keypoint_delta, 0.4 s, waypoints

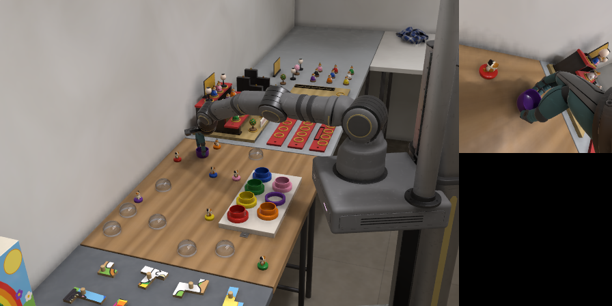R -132 909 1763, 0 100 0, -26 0 97, 44, tips 13 12 105, 18 68 106, 3 68 105. Base. Camera 936, -2 46 89, 100 3 0

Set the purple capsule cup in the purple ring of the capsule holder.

R501500500494501517503501484t500514498i500490499m500493499 B500500500
